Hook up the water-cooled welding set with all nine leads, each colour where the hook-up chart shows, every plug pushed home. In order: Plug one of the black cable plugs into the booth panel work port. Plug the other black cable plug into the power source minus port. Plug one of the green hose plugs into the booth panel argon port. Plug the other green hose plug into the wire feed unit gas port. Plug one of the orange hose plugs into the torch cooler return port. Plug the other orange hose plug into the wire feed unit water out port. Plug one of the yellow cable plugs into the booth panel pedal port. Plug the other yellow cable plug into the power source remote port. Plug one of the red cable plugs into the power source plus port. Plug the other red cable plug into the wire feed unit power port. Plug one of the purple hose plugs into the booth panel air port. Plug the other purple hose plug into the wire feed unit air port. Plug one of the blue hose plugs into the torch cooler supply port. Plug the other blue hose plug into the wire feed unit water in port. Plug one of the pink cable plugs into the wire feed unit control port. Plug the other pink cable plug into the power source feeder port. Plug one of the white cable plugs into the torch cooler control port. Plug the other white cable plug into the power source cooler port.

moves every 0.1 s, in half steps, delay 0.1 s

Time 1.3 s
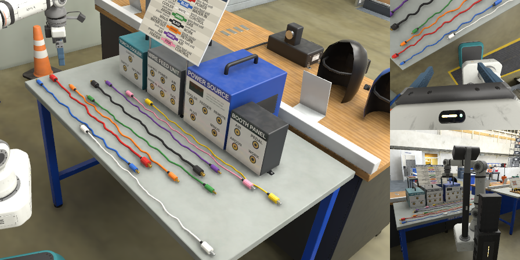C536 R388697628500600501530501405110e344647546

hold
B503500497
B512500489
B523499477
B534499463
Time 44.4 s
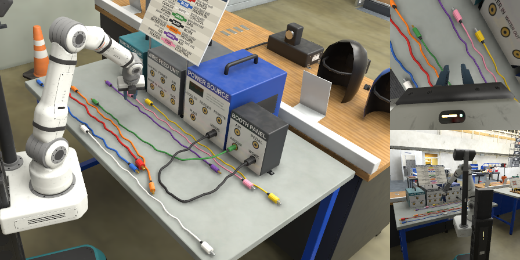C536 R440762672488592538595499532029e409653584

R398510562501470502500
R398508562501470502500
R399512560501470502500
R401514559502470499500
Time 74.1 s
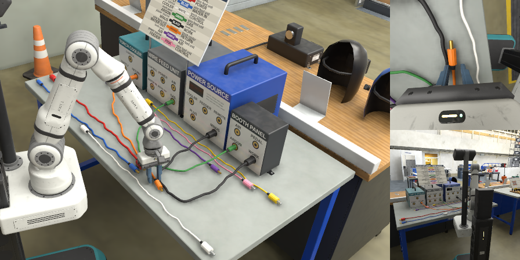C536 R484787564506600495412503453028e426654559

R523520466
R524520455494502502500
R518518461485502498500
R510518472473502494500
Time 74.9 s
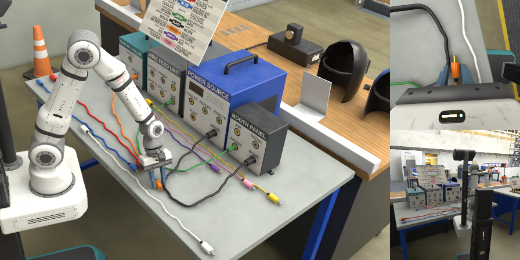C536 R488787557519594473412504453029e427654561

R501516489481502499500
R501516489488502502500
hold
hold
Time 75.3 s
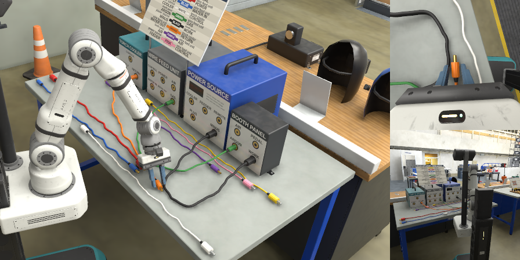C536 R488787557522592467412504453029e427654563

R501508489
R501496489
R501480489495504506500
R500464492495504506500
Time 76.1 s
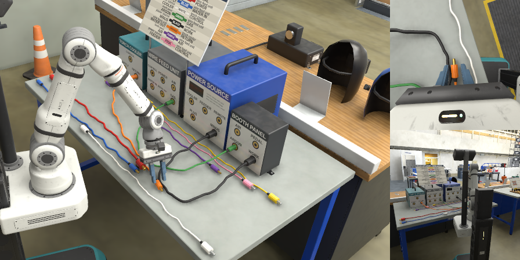C536 R488779555517592464411499455029e422652562

R499498498498500501500
R500500500
hold
hold
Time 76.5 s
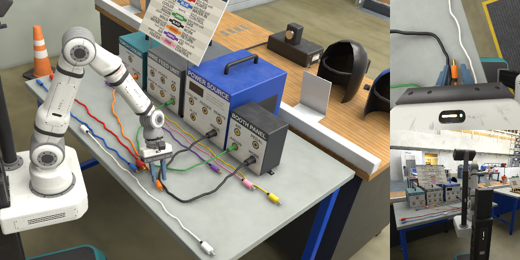C536 R488779555517591463411498455029e422652562

hold
R496500507507502502490
R492502515514504506500
R489502524524506510500
R485504532529506512500
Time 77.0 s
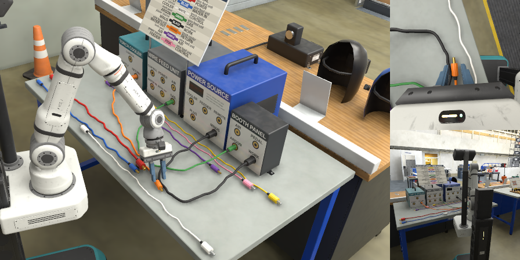C536 R487779558513595471410499457019e421652561

R484504538533508511500
R486506538533508511500
R490518528526504509500
R493532517516502506500
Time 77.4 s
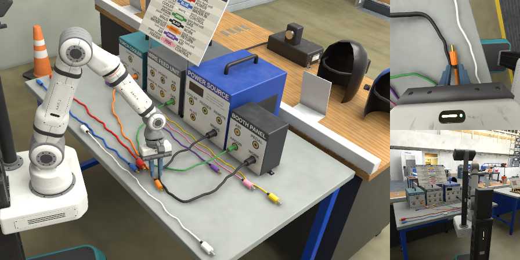C536 R484781565505599491408501461019e422652559

R496540507
R499540504
R501532502
R500520500
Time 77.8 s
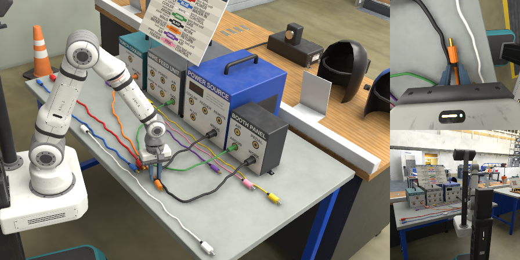C536 R484787566504600494408501462018e427654560

R500520500
hold
hold
R500520500499500504511
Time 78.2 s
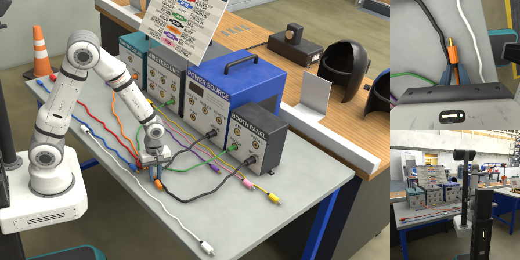C536 R484787566505600495408503461018e427654559

R504520499
R508520491
R516520483
R519520465496502501500
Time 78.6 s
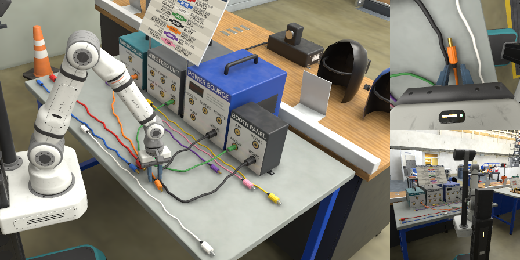C536 R485787565505600496408503461028e427654559

R522520454492502502500
R514520458483502499500
R508518470472502496500
R501518483462502491500
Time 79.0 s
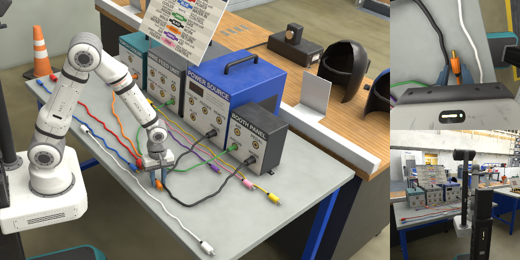C536 R488787559509599489408504461030e428654558

R500516487459502489500
R501516489464504492500
R501516489474504495500
R500516487481502499500
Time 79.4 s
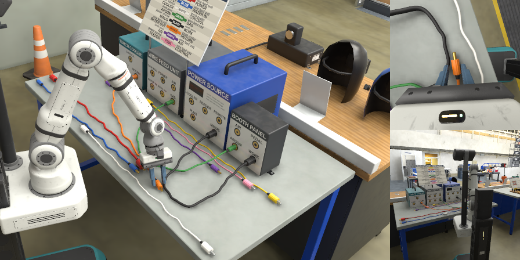C536 R488787559516594470408504461029e428655563

R500518487488502502500
hold
hold
hold
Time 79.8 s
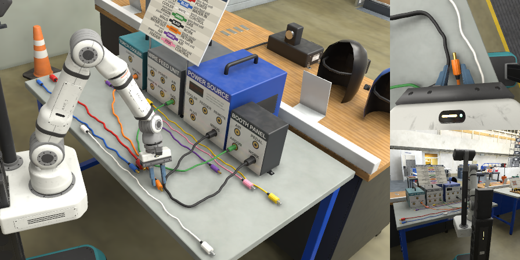C536 R488787559518592466408504461030e428655564

R498516488
R496516487493504506500
R490516482492504509500
R487518479
R484520476492504509500
R483524478
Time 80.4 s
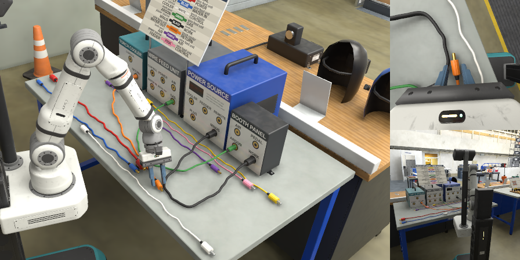C536 R487787558518592465408503461032e428655564

R483528480
R483532480
R483534480493502511507
hold
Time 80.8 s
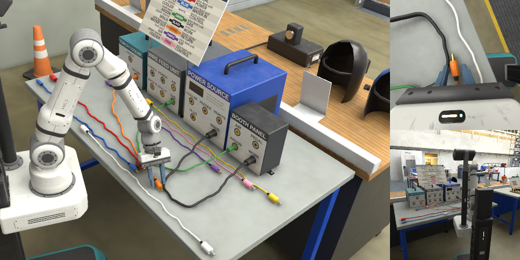C536 R487787558520592465408505462033e428655564

hold
hold
hold
R486522481492504515490
R487512483494504516500
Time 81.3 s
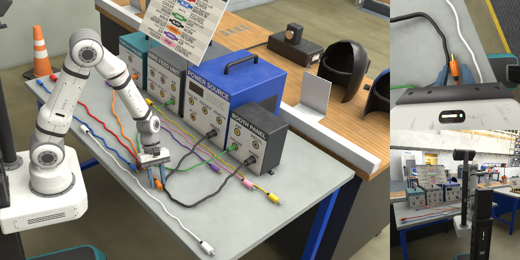C536 R487787558521591465408506461033e427655564

R485500492497504518500
R480490504501504516500
R483484534508502514500
R476492551515502514500
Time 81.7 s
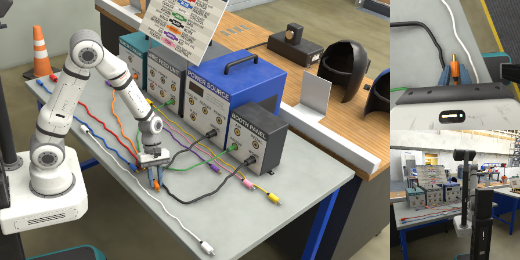C536 R484785560511594466407497463023e426654564

R478500546515502514500
R483500534512502511500
R489500520
R495500510504500501500
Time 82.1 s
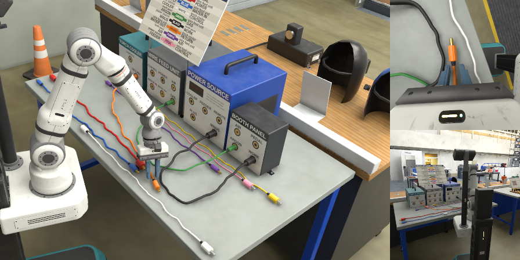C536 R481785567504596474407494463023e425654565

hold
hold
R502506499501498498500
R502510499505496494500
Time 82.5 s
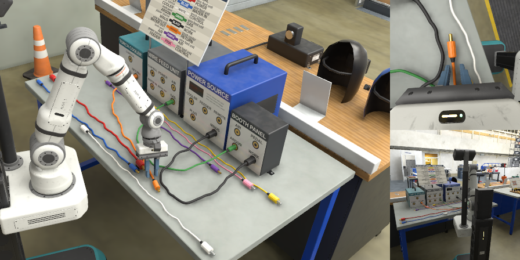C536 R480785568504597475407494463023e425654565

R502516499504496493500
R502518499503496491500
R501518502
R500514500501498498500
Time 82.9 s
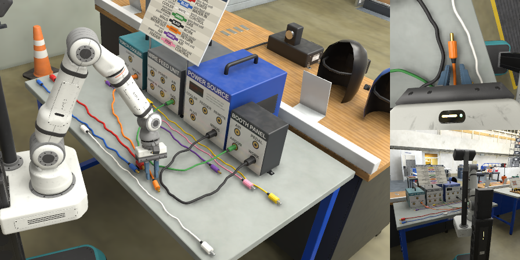C536 R481789567510597478408500460023e426654565

R500508500
hold
hold
R500508500500500500477
hold
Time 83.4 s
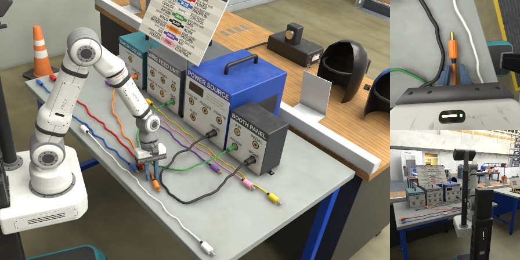C536 R481789568511597478408501460023e426654565

hold
hold
hold
hold
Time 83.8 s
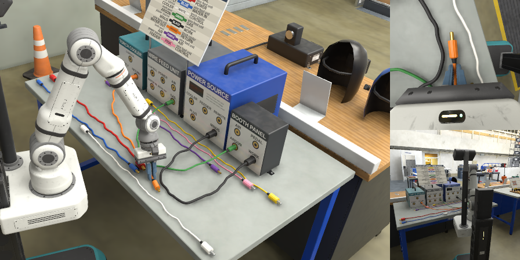C536 R481789568511597478408501460007e426654565

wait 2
R500506500
R494504502500502500500
R487502504500508500500
R476500505501516502500
R475500506501520502500
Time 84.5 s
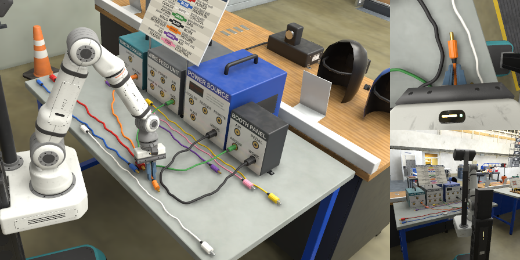C536 R479789568509597478406501465007e425654565

R480500504500518500500
R486500502500514500500
hold
R498500501
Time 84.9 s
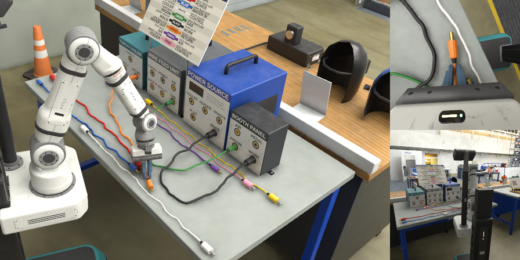C536 R476789569507597477403501474007e424653565

hold
hold
hold
R500500500500500500522
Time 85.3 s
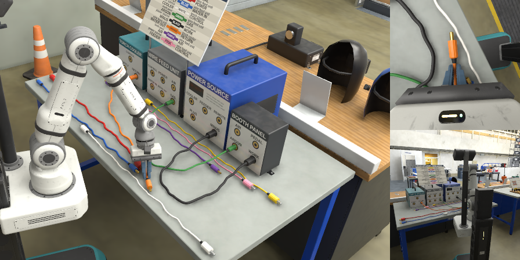C536 R476789569507597477403501474007e424653565

hold
hold
hold
hold
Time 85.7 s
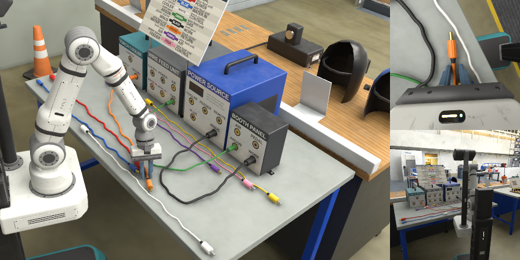C536 R476789569507597477403500474029e424653565

hold
R500496500
R500488500
R499474498
R500460494498500499500
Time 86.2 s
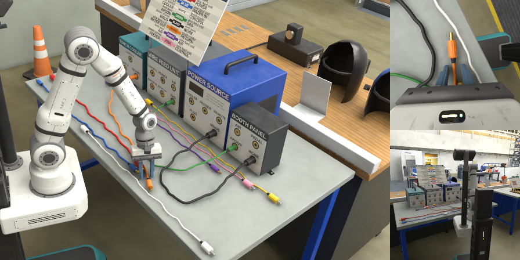C536 R476787569507597477403501474029e422653564

R504448484493502498500
R506442473489502497500
R512440463486502496500
R514442458484502494500
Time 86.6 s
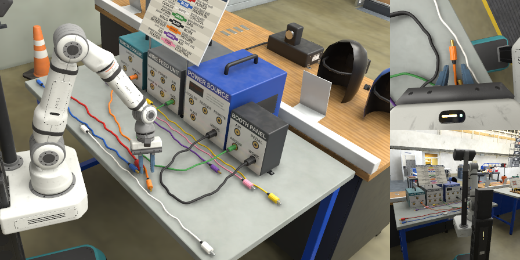C536 R476777565508596472403501475029e413650561

R514450462484502496500
R508466472489502497500
R506480484493500498500
R502492493496500499500
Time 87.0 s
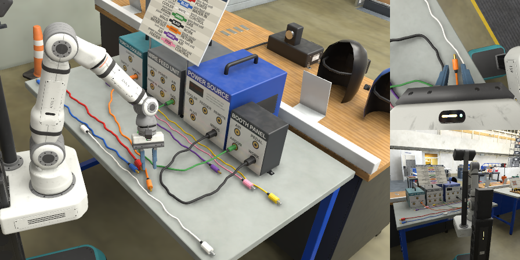C536 R479767558510592463403501476029e408649559

R501496498
hold
hold
hold
